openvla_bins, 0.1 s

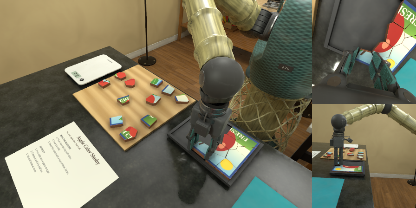R 132 118 549, -1 74 67, 80 41 -44, 42. Camera 505, 0 -73 -68

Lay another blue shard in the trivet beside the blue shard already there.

128 129 128 128 128 128 87
